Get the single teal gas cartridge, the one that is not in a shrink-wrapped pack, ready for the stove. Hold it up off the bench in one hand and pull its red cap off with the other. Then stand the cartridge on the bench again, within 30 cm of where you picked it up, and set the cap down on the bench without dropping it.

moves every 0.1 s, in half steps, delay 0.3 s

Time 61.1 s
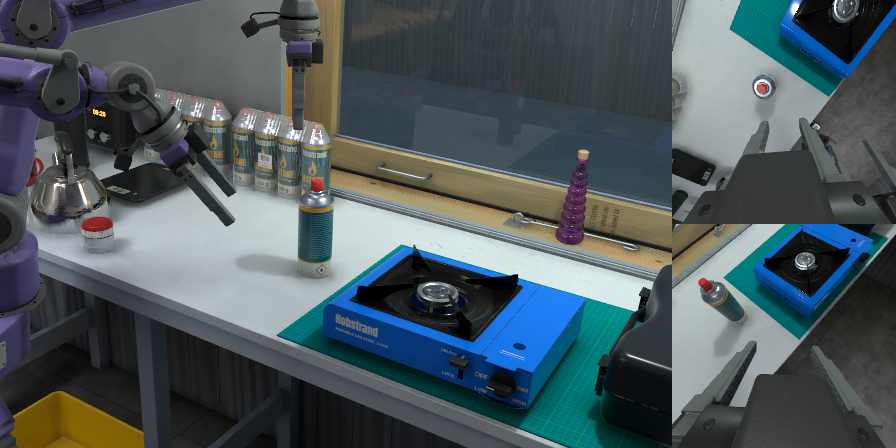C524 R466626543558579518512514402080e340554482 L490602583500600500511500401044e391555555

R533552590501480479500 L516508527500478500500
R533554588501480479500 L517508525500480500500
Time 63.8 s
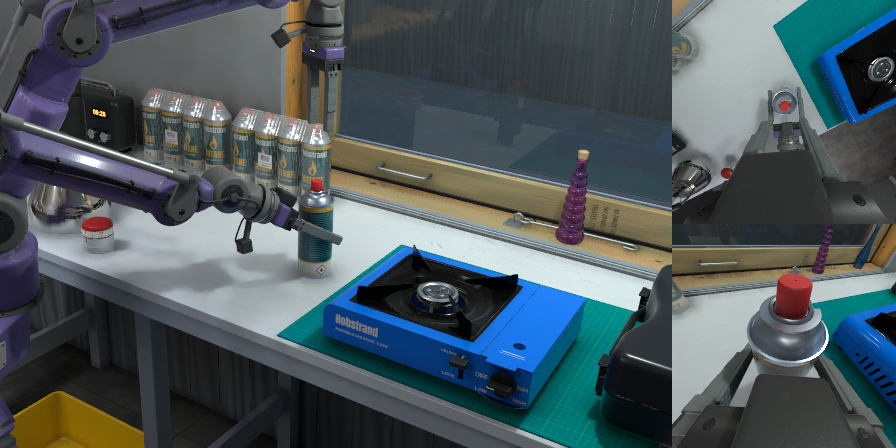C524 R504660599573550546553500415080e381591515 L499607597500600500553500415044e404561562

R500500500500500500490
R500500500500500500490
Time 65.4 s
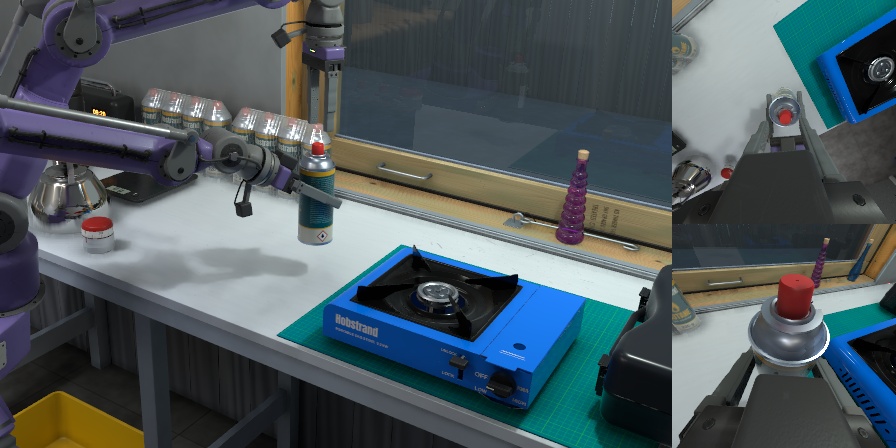C524 R504642599573550546553500415067e377584513 L499607597500600500553500415044e404561562

L497546497
L497536497
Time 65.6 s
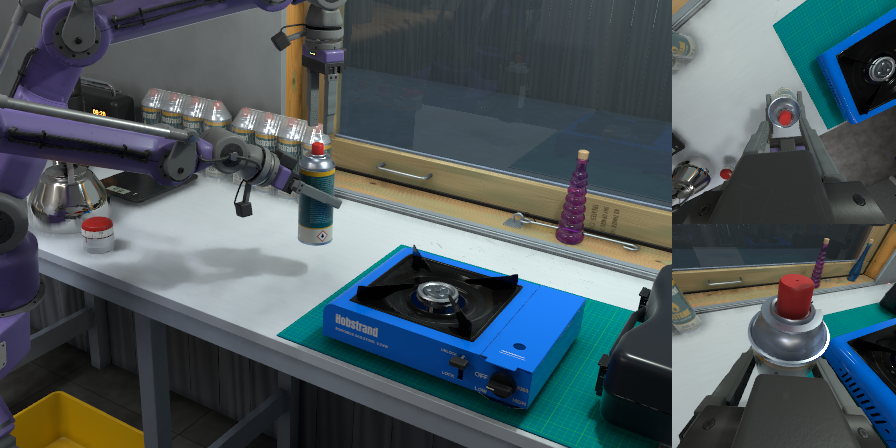C524 R504642599573550546553500415067e377584513 L499609596500600500553500415044e403561562

L499522497
L500510500
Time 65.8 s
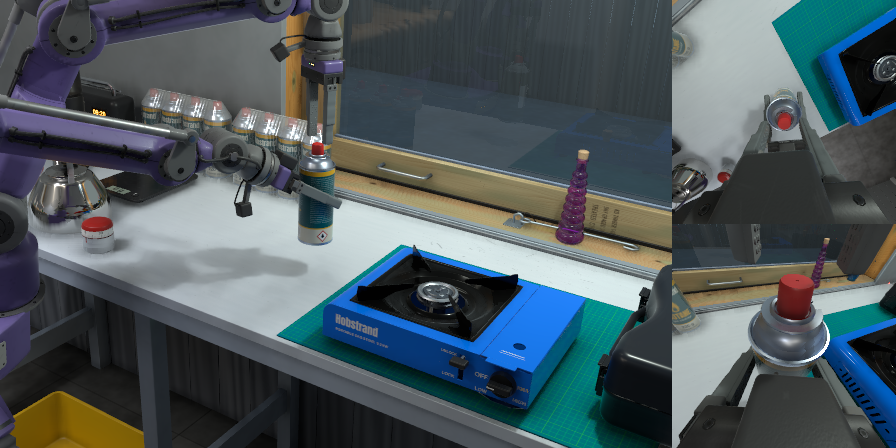C524 R504642599573550546553500415067e377584513 L499612596500600500553500415044e402560561

hold
hold
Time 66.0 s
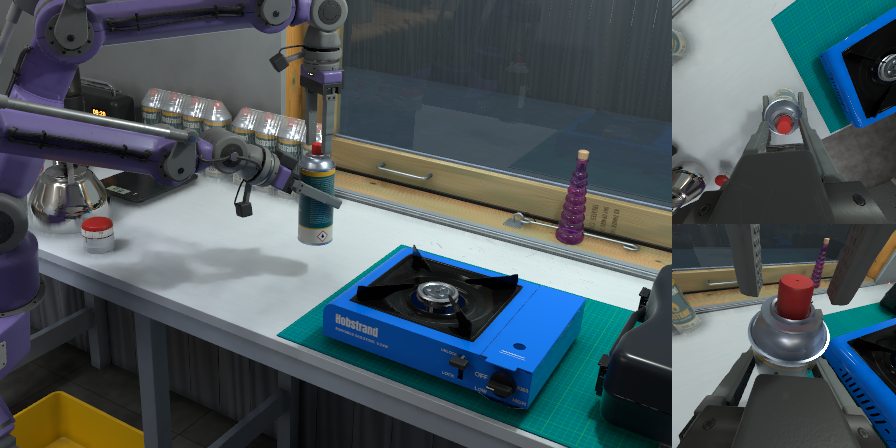C524 R504642599573550546553500415067e377584513 L499617596500600500553500415044e401559560

L500500500500500500460
L500500500500500500460
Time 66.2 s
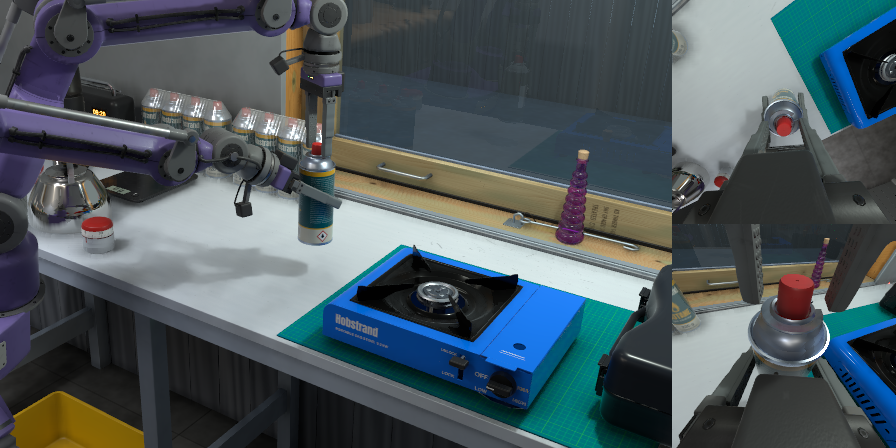C524 R504642599573550546553500415067e377584513 L499618596500600500553500415044e401559560

L500500500500500500460
L498500499500500500463
hold
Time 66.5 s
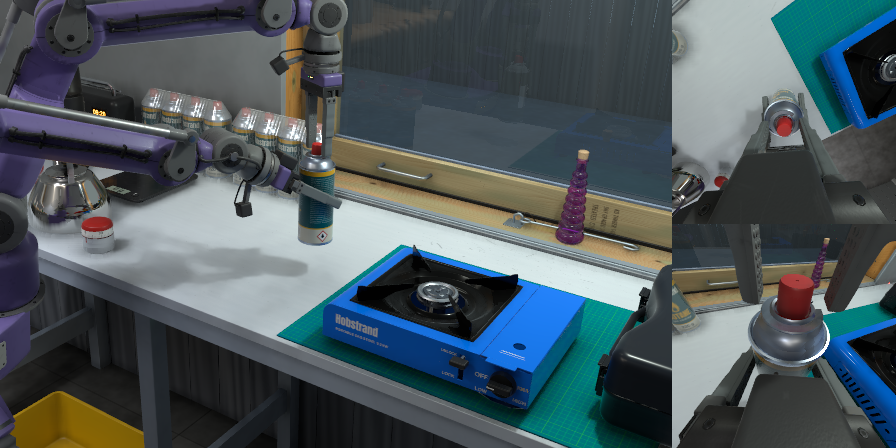C524 R504642599573550546553500415067e377584513 L499618596500600500553500415044e401559560

hold
L500498500
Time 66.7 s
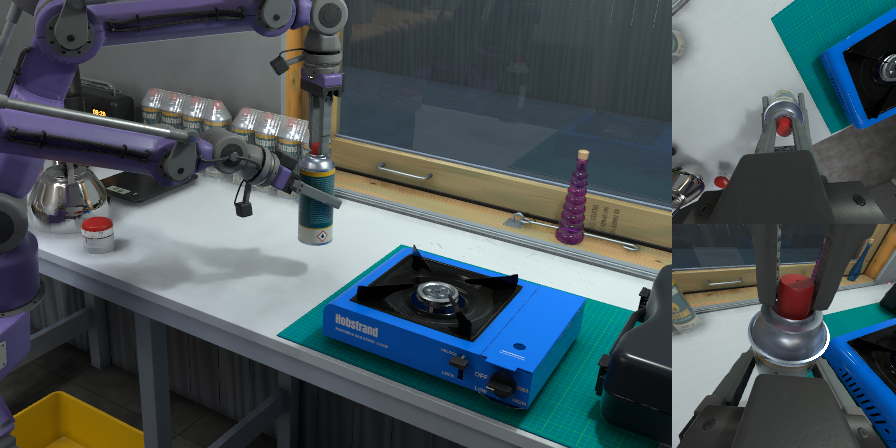C524 R504642599573550546553500415067e377584513 L499618596500600500553500415021e401559560

L500492500
L500482500
L500472500
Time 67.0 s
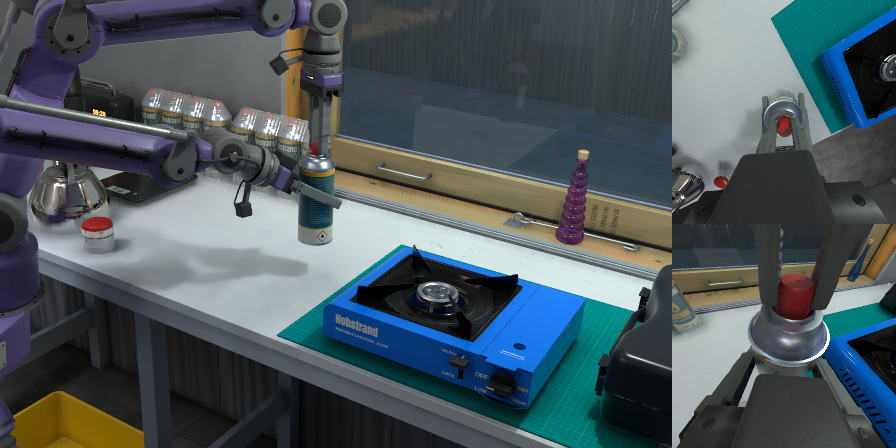C524 R504642599573550546553500415067e377584513 L499618596500600500553500415020e401559560

L500468500
L500468500
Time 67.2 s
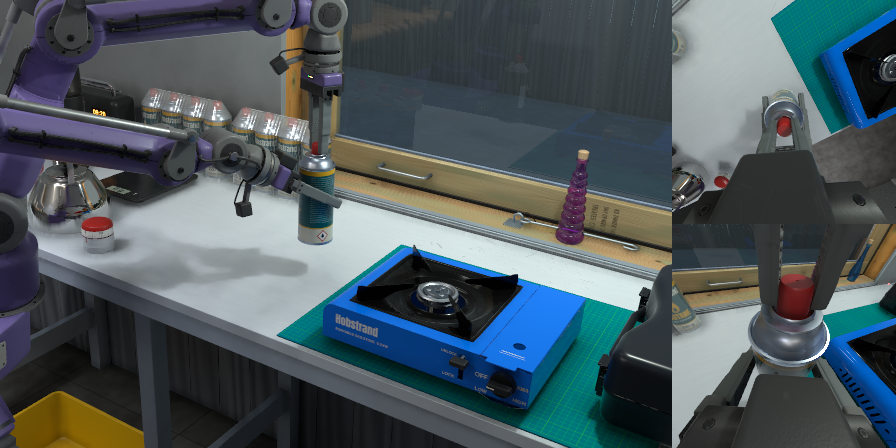C524 R504642599573550546553500415067e377584513 L499618596500600500553500415020e401559560

L498474499
L498484499
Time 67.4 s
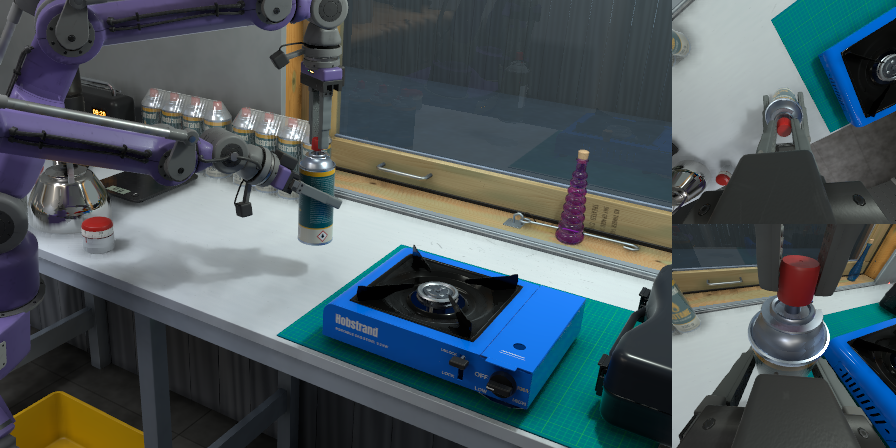C524 R504642599573550546553500415067e377584513 L499615596500600500553500415020e402560561

hold
hold
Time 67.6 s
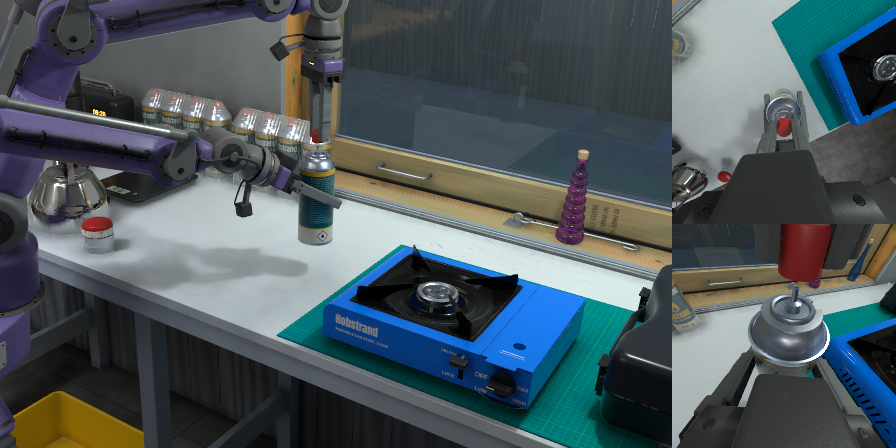C524 R504642599573550546553500415067e377584513 L499612596500600500553500415020e402560561

hold
R500516500 L494502511
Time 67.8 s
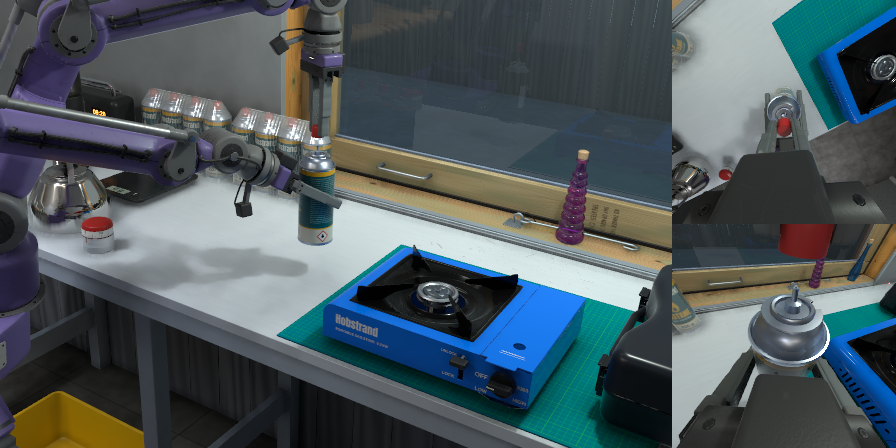C524 R504642599573550546553500415067e377584513 L499610596500600500553500415020e402560561

R500534500 L486504523
R500552500 L473510541
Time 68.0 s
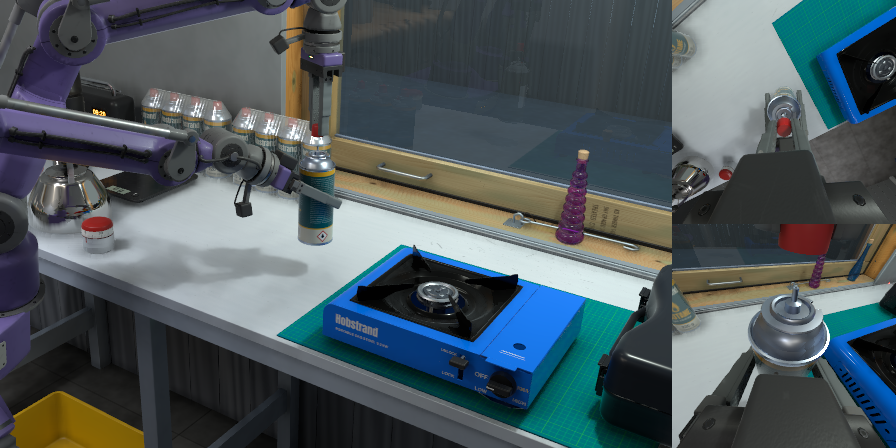C524 R504642599573550546553500415067e377584513 L499609596500600500553500415020e402560561

R498560499 L463520557
R498556499 L461532565
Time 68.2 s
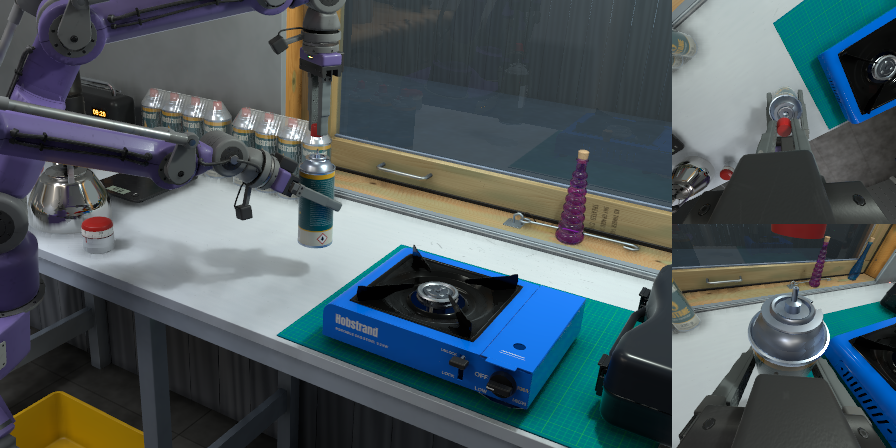C524 R504645599573550546553500415067e377584513 L498610597500600500553500415020e402560561

R500544500 L461544563
R500528500 L467556554
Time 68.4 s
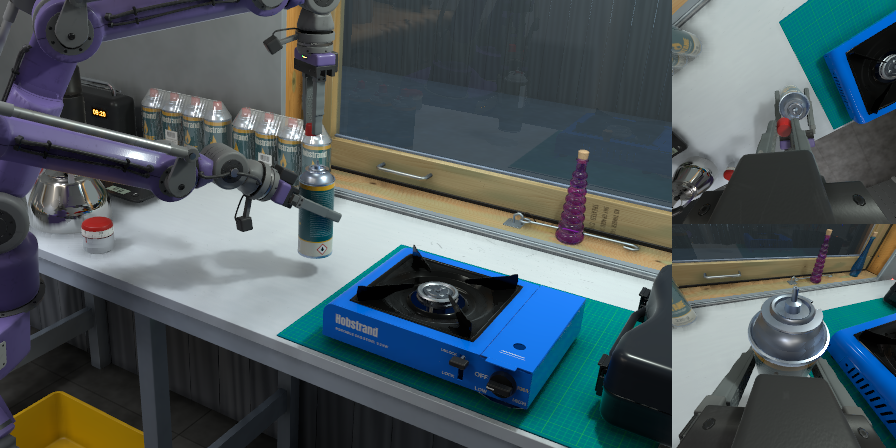C524 R504651599573550546553500415067e378586514 L495611602500600500553500415020e400559562

R500516500 L472564545
R498508499 L476572538
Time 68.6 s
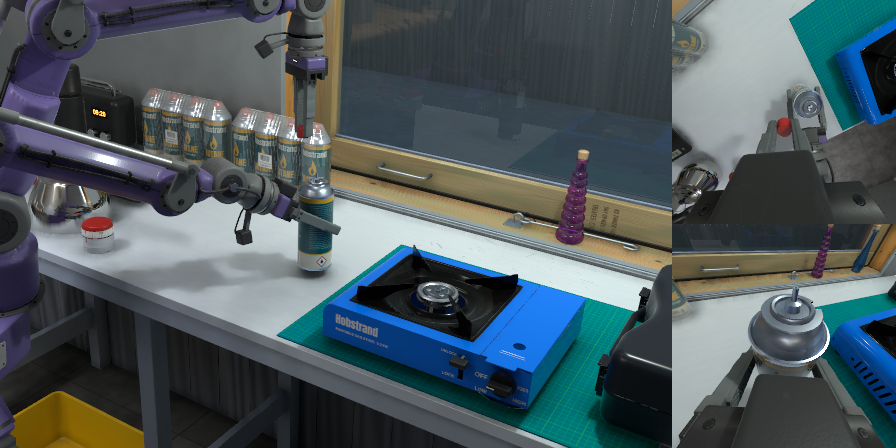C524 R504657599573550546553500415067e380589514 L490615609500600500553500415020e398558562

R498502499500500500513 L479578531
L484582522
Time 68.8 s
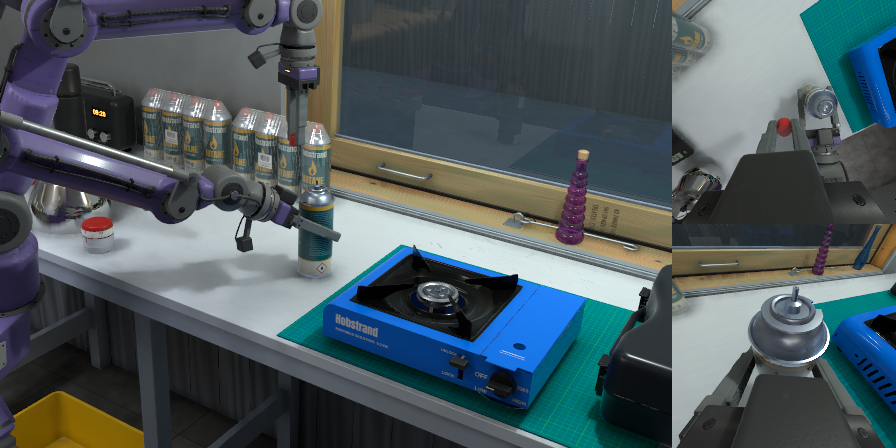C524 R504659599573550546553500415067e380590515 L487622615500600500553500415020e397557563

R500500500 L490584518
L493586514
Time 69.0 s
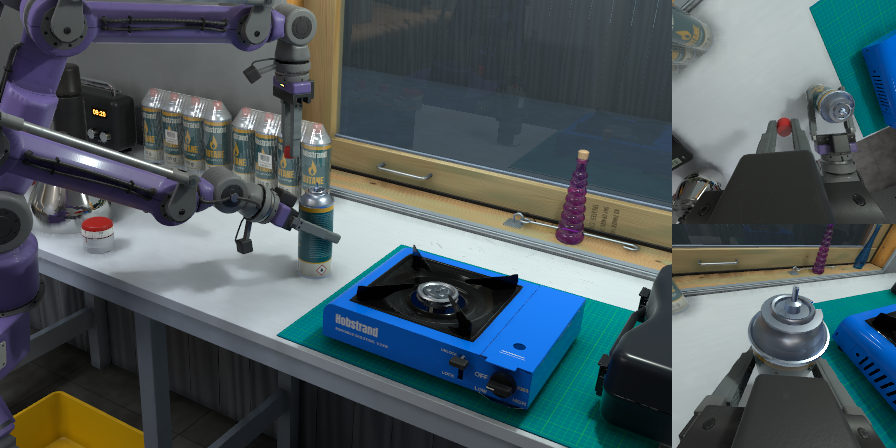C524 R504660599573550546553500415067e381591515 L485630619500600500553500415020e396557564

L494586511
R491500495 L496586507
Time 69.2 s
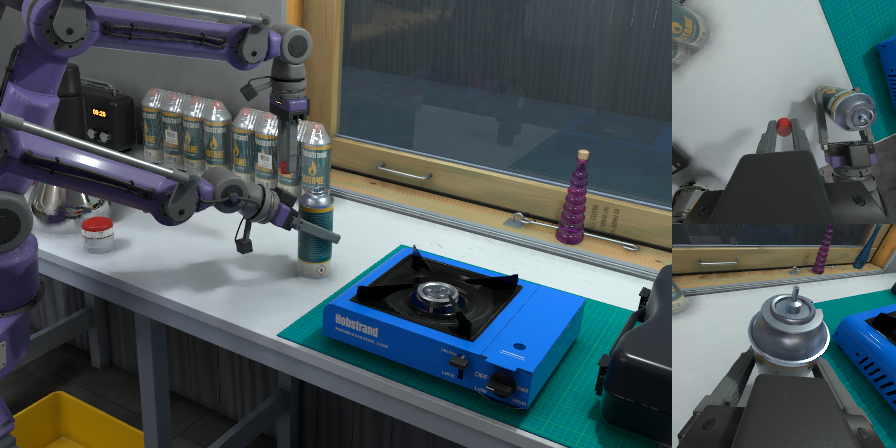C524 R504660599573550546553500415068e381591515 L483636620500600500553500415020e397558565

R481496487 L497586503
R464490477 L499584502
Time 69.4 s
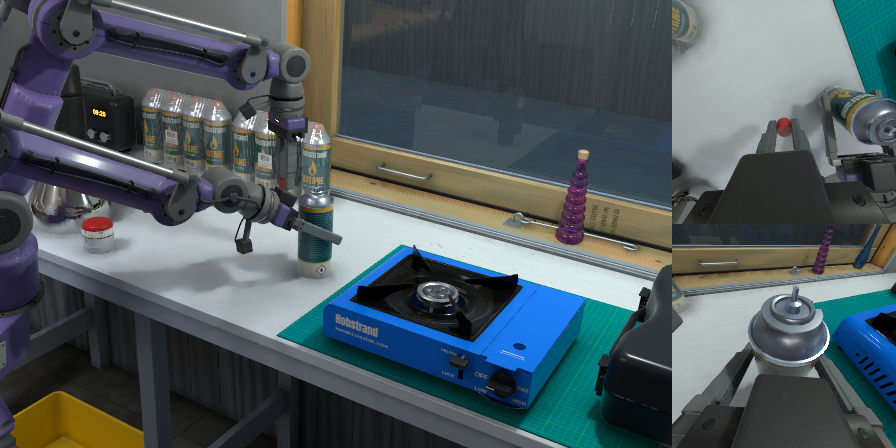C524 R504660599573550546553500415080e381591515 L482646622500600500553500415020e399559566

R448484467 L499580502
R433476460 L500568500
